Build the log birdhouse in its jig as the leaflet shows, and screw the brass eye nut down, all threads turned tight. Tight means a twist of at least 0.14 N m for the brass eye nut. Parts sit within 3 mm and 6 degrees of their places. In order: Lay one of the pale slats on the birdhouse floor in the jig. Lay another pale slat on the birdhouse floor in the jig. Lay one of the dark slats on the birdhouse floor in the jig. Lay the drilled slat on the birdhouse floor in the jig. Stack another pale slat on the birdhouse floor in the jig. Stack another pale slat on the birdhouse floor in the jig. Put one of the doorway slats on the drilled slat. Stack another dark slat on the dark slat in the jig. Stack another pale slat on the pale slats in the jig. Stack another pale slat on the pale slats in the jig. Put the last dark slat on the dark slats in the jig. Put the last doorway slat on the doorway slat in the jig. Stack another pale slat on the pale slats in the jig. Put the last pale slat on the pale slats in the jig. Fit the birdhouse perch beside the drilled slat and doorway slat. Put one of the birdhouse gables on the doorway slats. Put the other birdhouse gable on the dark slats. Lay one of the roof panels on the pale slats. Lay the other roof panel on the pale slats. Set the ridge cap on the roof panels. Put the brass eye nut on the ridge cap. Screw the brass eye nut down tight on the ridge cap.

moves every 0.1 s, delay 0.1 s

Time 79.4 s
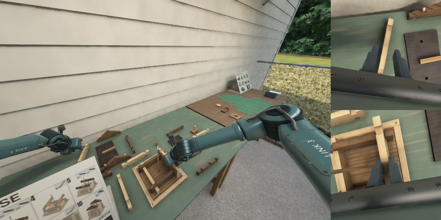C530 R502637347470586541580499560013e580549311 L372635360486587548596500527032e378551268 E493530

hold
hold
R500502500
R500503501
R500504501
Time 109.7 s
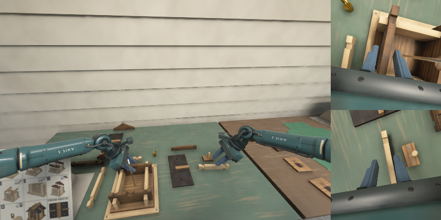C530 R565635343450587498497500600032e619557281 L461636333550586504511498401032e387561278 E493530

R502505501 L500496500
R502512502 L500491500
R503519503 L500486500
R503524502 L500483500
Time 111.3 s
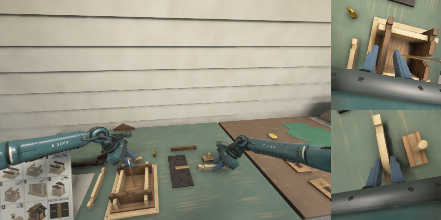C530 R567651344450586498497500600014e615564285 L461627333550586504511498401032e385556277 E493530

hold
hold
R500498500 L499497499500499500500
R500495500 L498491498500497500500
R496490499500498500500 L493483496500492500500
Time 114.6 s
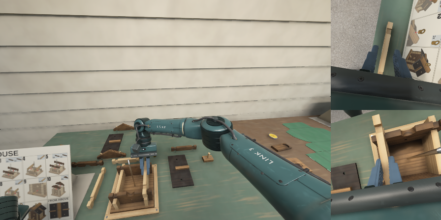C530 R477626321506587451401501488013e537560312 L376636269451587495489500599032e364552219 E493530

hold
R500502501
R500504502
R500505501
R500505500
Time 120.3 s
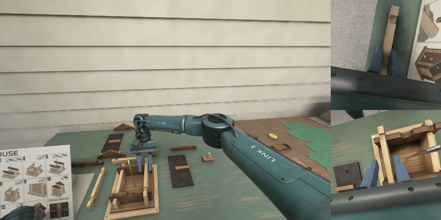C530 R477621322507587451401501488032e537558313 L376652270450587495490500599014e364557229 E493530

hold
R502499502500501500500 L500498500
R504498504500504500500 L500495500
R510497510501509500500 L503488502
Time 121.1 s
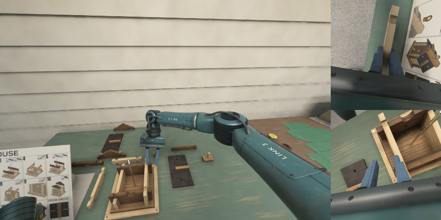C530 R486621330494588453401501514032e547557315 L381641273451587495490500599013e364556227 E493530

R541511542503535499500 L536456522500501500500
R543513544503536499500 L538455524500505500500e506496536
R544513544502536498500 L538455525499510500500
R544513545502537497500e528501495 L538455527499518500500
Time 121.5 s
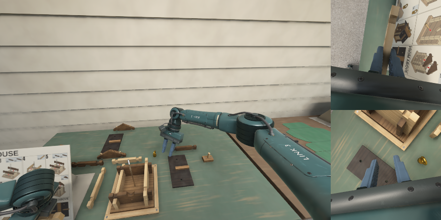C530 R503625348473590465421500561032e565559314 L396623282450587498495500600013e365555237 E493530

R544514545503536497500e523501495 L539456527500526500500
R543514543503534497500e517503496 L539459528500532500500
R540515539502531497500 L539464528500536500500
R533514532501526498500 L540477528500538499500
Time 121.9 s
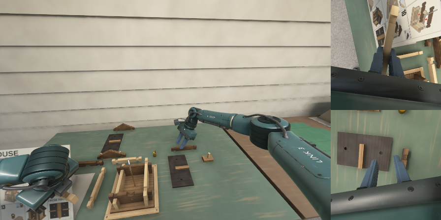C530 R522631366463592484462501592032e575559312 L412604294453587517534500594013e369551252 E493530

R525512525501520498500 L540494528500538499500
R516510516501513498500 L541512528500538500500
R508507509501507499500 L541527528500538500500e510509518
R503505504 L540537526500536499500e511513516
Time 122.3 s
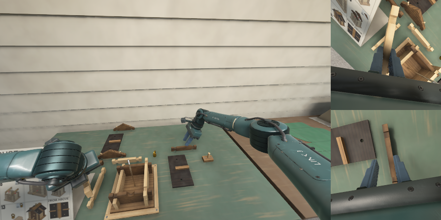C530 R531636376463593495488500599032e576563311 L432606307472587541583501555013e375551264 E493530

R501502501500501500500 L538542523500534499500e510515514
L532541519500529499500
L523536514500521499500
L514528508500513500500
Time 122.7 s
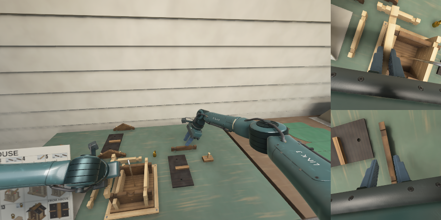C530 R532636376463593496489500599032e576563311 L445622315492587548599500517013e379557269 E493530

L507519503500507500500
L502510501
hold
hold
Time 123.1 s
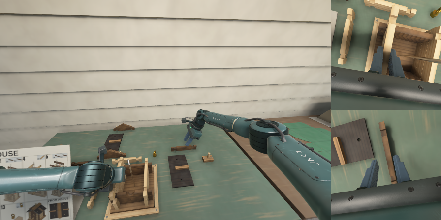C530 R532636376463593496489500599032e576563311 L447627316495587548599500511013e380559270 E493530

hold
L500503500501500500500
L501506500
L501507499501500500500
L500506500
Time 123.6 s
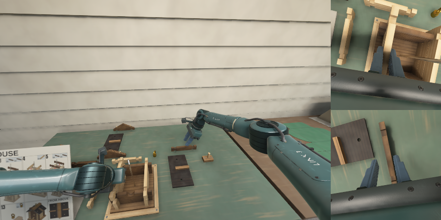C530 R532636376463593496489500599032e576563311 L448628316495587549599499511013e380560270 E493530

L500504500
hold
hold
hold
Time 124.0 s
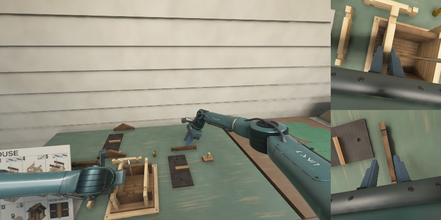C530 R532636376463593496489500599032e576563311 L448630316495587550599499511013e380561270 E493530

L500503500
L500505500
L500505500
L500503500
hold
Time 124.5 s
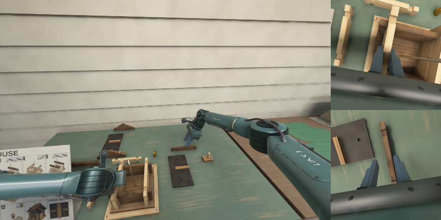C530 R532636376463593496489500599032e576563311 L448631316495586550599499511013e381562270 E493530

hold
L500502499500500500500
L500502499501500500500
L500501499
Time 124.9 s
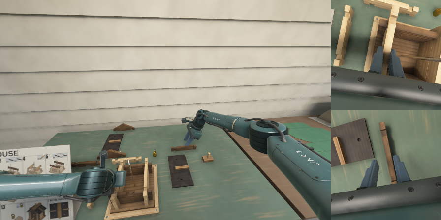C530 R532636376463593496489500599032e576563311 L448632316495586551599499511013e381563270 E493530

L500501499
L500502499498500499500
L500502500497500499500
hold
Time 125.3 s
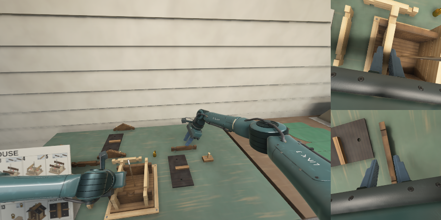C530 R532636376463593496489500599032e576563311 L448632316495586551599499511013e380563270 E493530

L500502500
hold
hold
L500502500498500500500e501495503
L499501500497500500500e502495503
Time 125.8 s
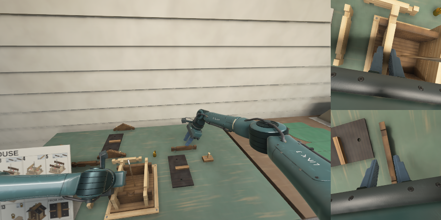C530 R532636376463593496489500599032e576563311 L448632316495586550599499511013e380563270 E493530

L499501500497500500500
L498502500
hold
L497503500
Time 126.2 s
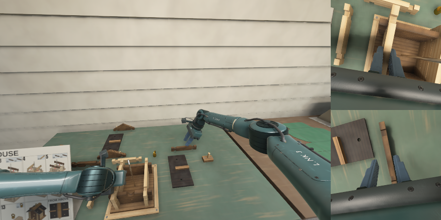C530 R532636376463593496489500599032e576563311 L447632316496587548599499511013e380561270 E493530

hold
hold
L498503499
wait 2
L499502500
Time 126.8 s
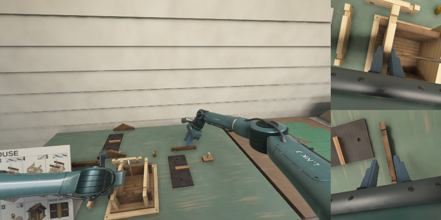C530 R532636376463593496489500599032e576563311 L447632316496587549599499510013e380562270 E493530

L500501500498500500500
hold
L501501500
hold
L500501500
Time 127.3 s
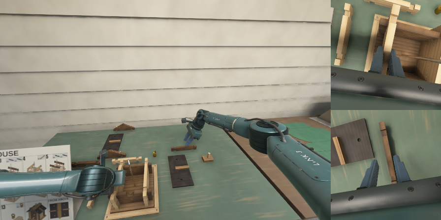C530 R532636376463593496489500599032e576563311 L447632316496588548599499510013e380561270 E493530

hold
L501501501
hold
L499501501
hold
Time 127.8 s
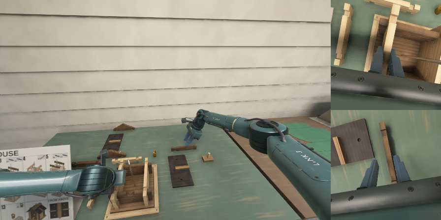C530 R532636376463593496489500599032e576563311 L447632316496588548599499511013e381561271 E493530

L500500500
hold
L500501499
hold
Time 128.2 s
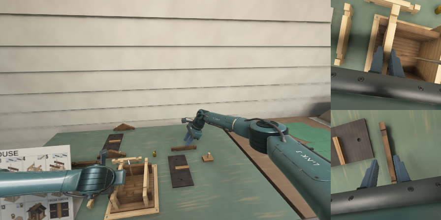C530 R532636376463593496489500599032e576563311 L447632316496588547599499510013e380561270 E493530

L501501498
hold
L500501499
L499500500
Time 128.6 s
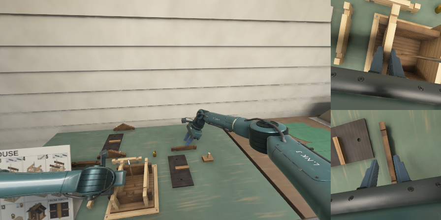C530 R532636376463593496489500599032e576563311 L448632316496588547599499510013e381561270 E493530

L500500499
hold
L500501500
L499501501
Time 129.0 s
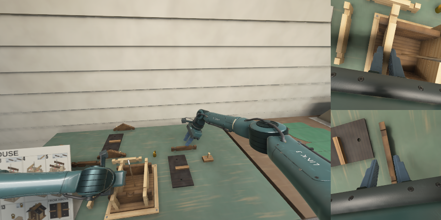C530 R532636376463593496489500599032e576563311 L447632316496588547599499510013e380562270 E493530

L500501501
L500501501
hold
hold
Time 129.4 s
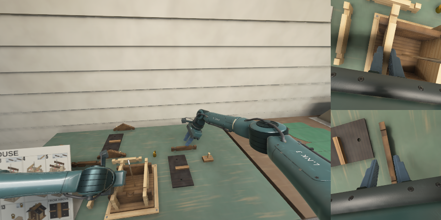C530 R532636376463593496489500599032e576563311 L447633316496588547599499510013e380562270 E493530

hold
L500501500
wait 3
L501500501
L501500501499500500500
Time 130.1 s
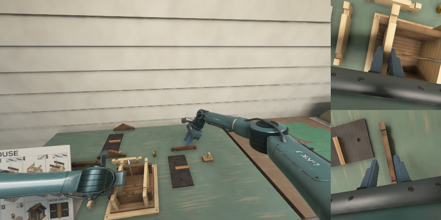C530 R532636376463593496489500599032e576563311 L447633316496588547599499510013e381562270 E493530

L501501501
L501502501
hold
hold
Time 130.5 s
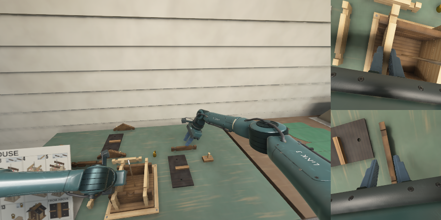C530 R532636376463593496489500599032e576563311 L448633316496589546599499510013e381562271 E493530

L500501500501500500540
L500501500501500500540
L500501500500500500540
L500500500500500500539
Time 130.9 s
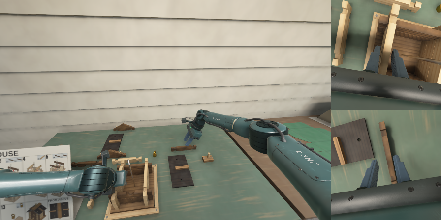C530 R532636376463593496489500599032e576563311 L448634316496589546599499510032e381562271 E493530

hold
hold
hold
hold
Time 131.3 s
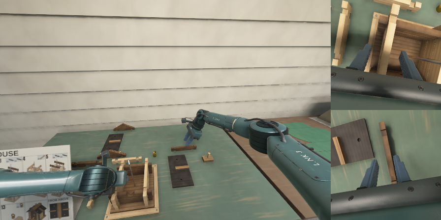C530 R532636376463593496489500599032e576563311 L448634316496588547599499510062e381562271 E493530

hold
R502499500500500497500 L500497500
R505498500501500495500 L500494500499500500500
R506498501501500494500 L500488500
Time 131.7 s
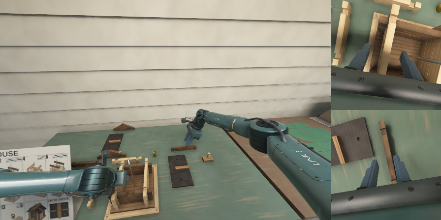C530 R533636376466594496489500599032e576562311 L448633316496589546599499510062e381562271 E493530

R507500501501500493500 L499483500
R504502501500500494500 L495477500
R503503500500500496500 L489473500
L478468499
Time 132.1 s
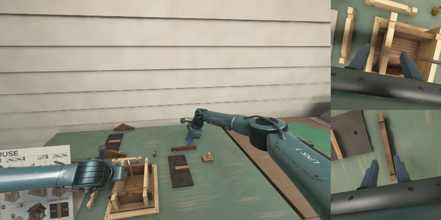C530 R535637377474596497489500599032e575561312 L446623316496589546599499510062e378557268 E493530

L468465498e478477467
L459462498e476477457
Re500499500 L454461497e477482449
L451461497e481487445
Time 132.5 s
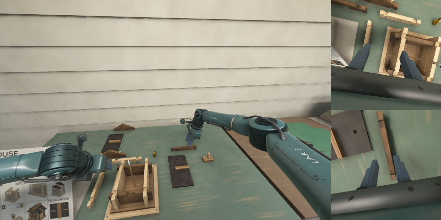C530 R535637377474597497489500599032e575561312 L432610316496589546599499510062e371550256 E493530

L450461497
L449463497
L448464497
L447466497
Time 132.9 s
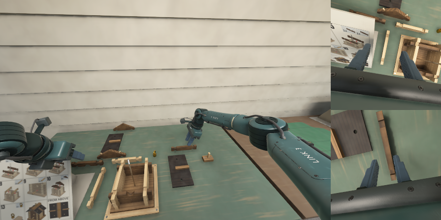C530 R535636377474597497489500599032e575560312 L411593315496589546599499510062e365546234 E493530

L447468497
L451471498
L458475498
L471483499
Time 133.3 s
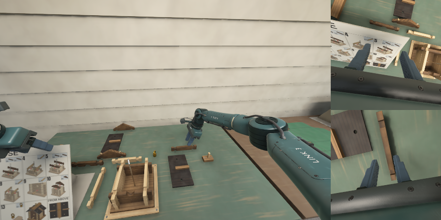C530 R535636377474597497489500599032e575560312 L387578314496589546599499510062e364547219 E493530

L482490499
L492495500
hold
hold
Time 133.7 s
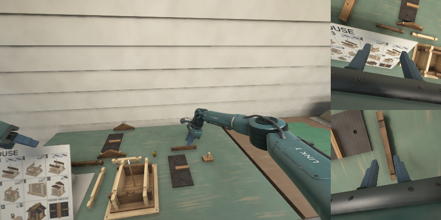C530 R535636377474597497489500599032e575560312 L383576313496589546599499510062e364547218 E493530

hold
R500502500
R501505501
R502510502
R503514502
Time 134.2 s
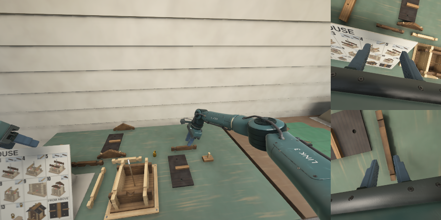C530 R535637377474597497489500599032e574561312 L383576313496589546599500510062e364547218 E493530

R503520502
R503523502
R502523501
R501519501
